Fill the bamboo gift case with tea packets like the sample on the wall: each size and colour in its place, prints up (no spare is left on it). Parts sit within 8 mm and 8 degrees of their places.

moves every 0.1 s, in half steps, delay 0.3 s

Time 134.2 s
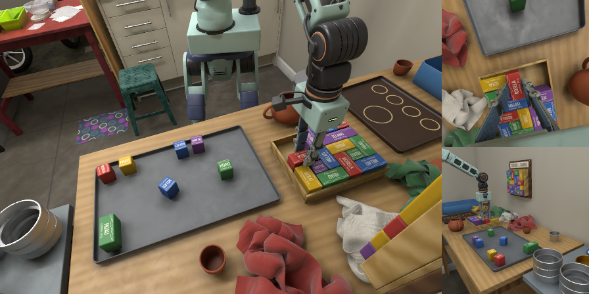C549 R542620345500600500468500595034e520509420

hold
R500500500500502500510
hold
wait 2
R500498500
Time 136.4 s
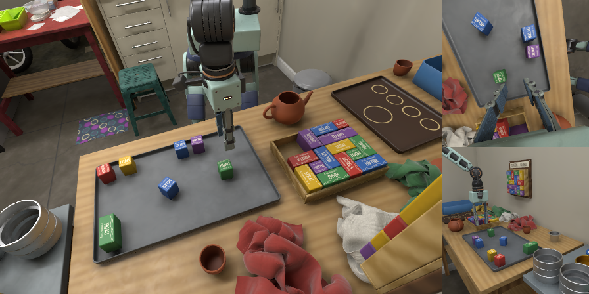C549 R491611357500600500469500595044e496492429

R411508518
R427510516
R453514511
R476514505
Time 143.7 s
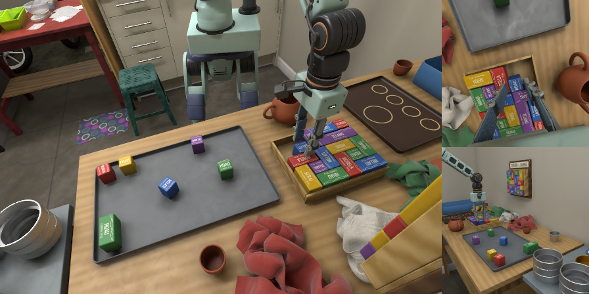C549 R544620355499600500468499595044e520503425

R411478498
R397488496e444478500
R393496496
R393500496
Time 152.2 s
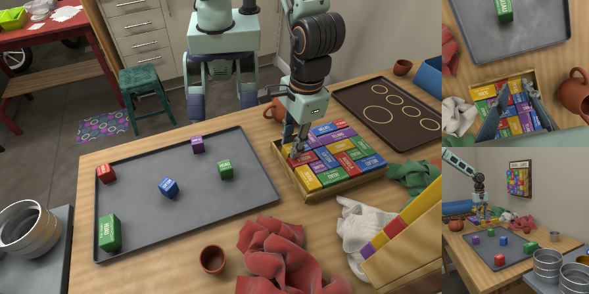C549 R535620352499600501468499595034e515503423

R500500500500500500510
hold
hold
hold
R500494500
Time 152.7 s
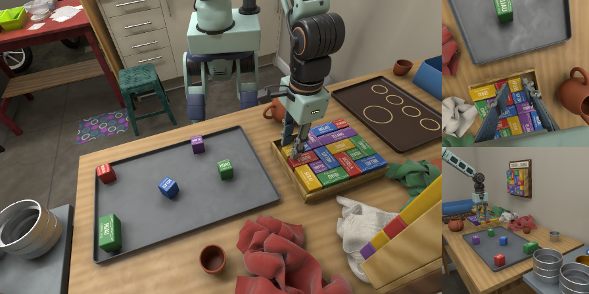C549 R535620352499600501468499595042e515503423

R500484500
R492472497
R475466495500502500500
R451468489
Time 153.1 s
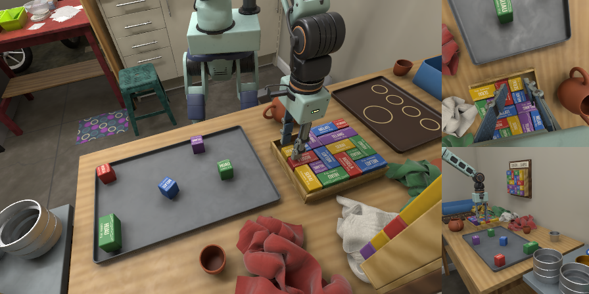C549 R535619352499600501468499595044e515503423

R426480486
R412488484
R403494483500502498500
R403500483
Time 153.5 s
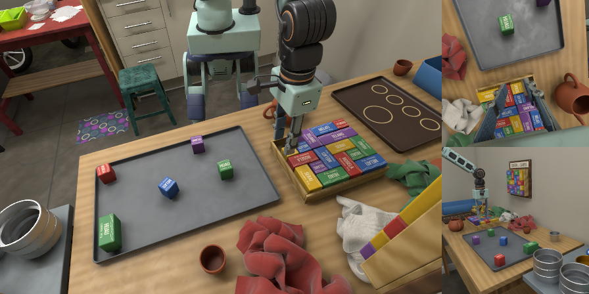C549 R528612351499600500469499595044e511500425

R405504482500502500500
R416508483500502500500
R428512486
R449514490
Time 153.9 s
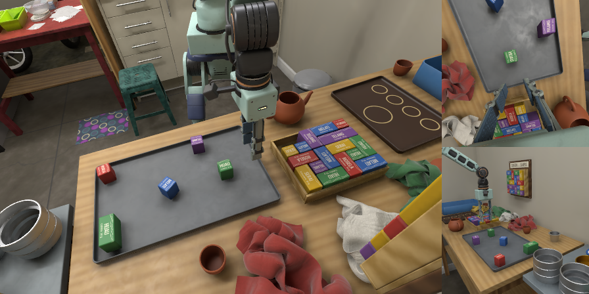C549 R507612347500600500470500595044e502498423

R471514493
R488510497
R496506498
hold
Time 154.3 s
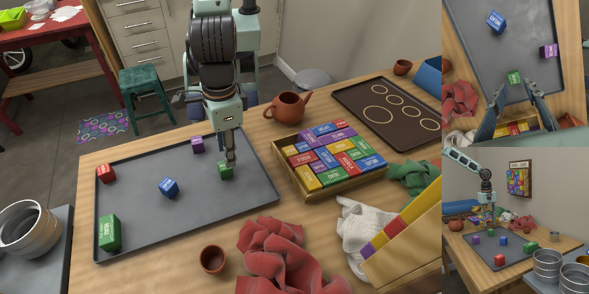C549 R493614344501600501470500596044e495500420

hold
hold
R500508500500502500500
R498516498
R498526496
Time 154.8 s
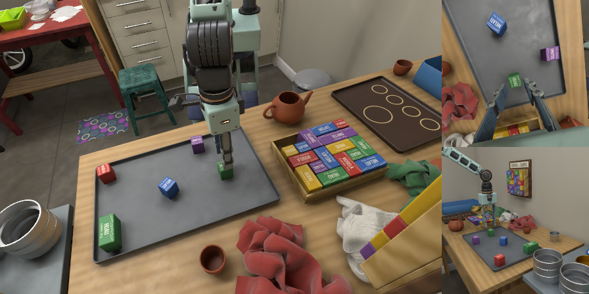C549 R492615344500600500470500596044e494501420

R498530496
R498528500
R500520500
R500510500
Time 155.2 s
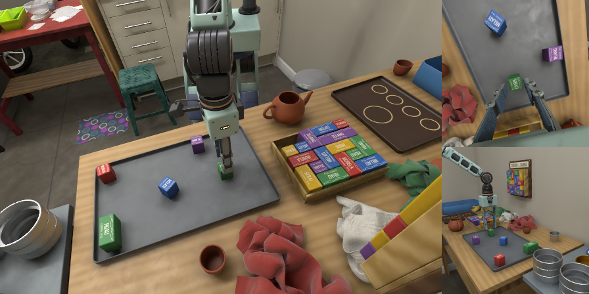C549 R492619343500600501471500596044e494503418

hold
hold
hold
R500500500500500500487
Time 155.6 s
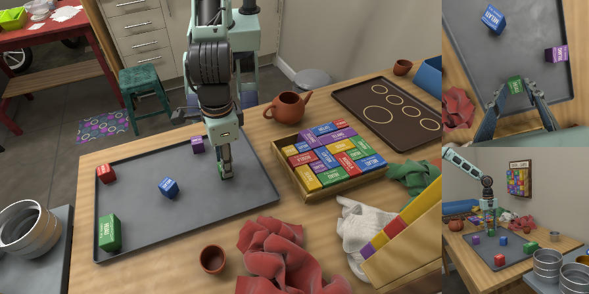C549 R491623343500600501471500596044e494505416

hold
hold
hold
R502492500
R502478500500500500496
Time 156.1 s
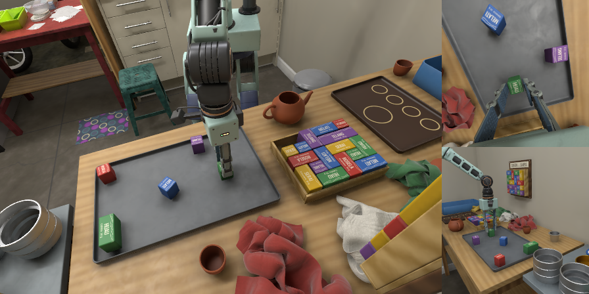C549 R491623343500600500471500596035e494505416

R500456500
R500434502
R517428508
R546436519
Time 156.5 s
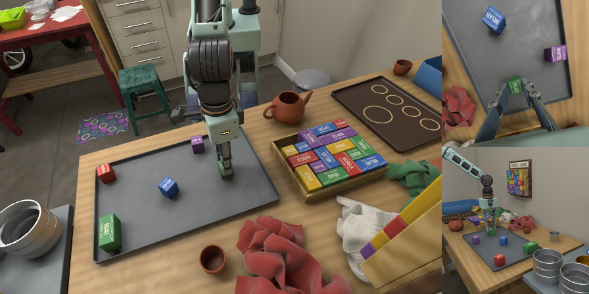C549 R492621343500600500471500596034e494504417

R572454530
R591470538502498502500
R595488540
R597496539502498500500
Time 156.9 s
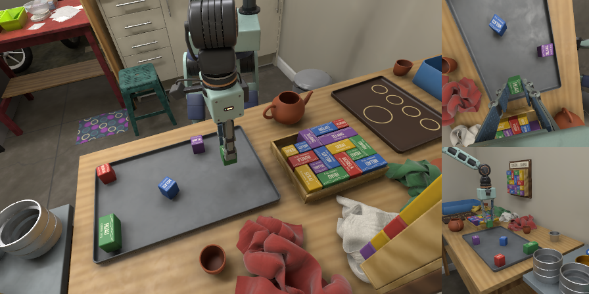C549 R496607345500600500471500596034e496497424

R599502543
R599506543500498500500
R591512538500498500500
R576520532502498498500
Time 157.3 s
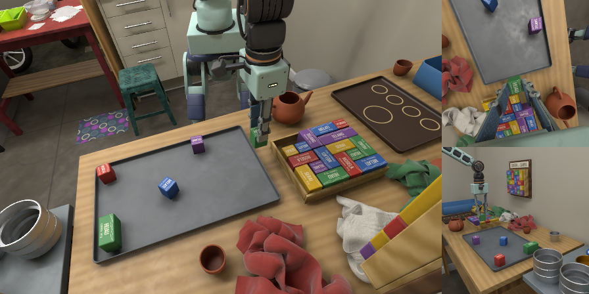C549 R516603354499600501470499595034e505492430

R555524522502498498500
R529522511
R510516503
R502510500
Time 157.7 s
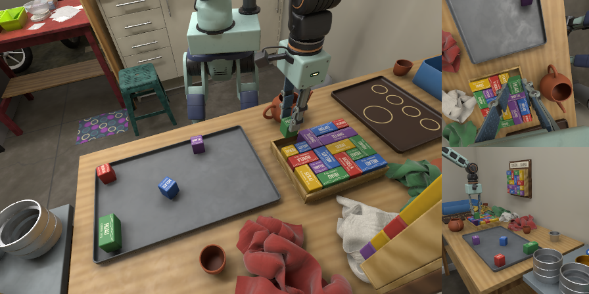C549 R536605362499600501469499595034e513492434

R500504500
hold
hold
hold
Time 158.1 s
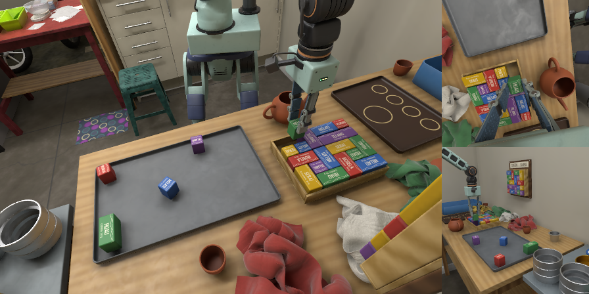C549 R540609363500600502468498595034e515493433

R500508502498500500500
R500514502
R500520502
R500522500
R502528500e501510488
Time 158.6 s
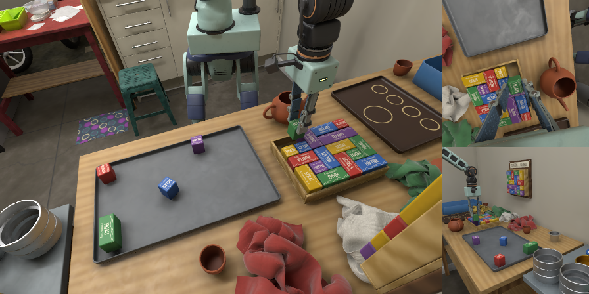C549 R540610364500600501468499595034e515493433

R504530502e501510488
R504528502e503510490
R502520500498500500500
R500512500
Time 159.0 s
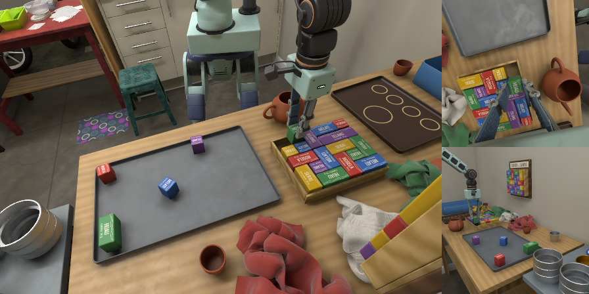C549 R540615364500600501468499595034e515495431

R500508500
hold
hold
hold
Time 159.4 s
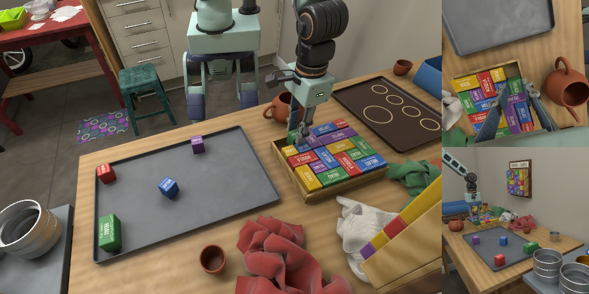C549 R541619364500600500468500595034e516497430

R500500500500500500510
hold
hold
hold
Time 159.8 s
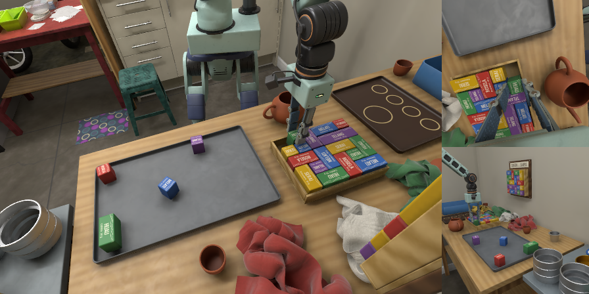C549 R541620364500600500468500595034e516497430

R500498500
R500488502
R498476500
R480468502
R458466501500502500500
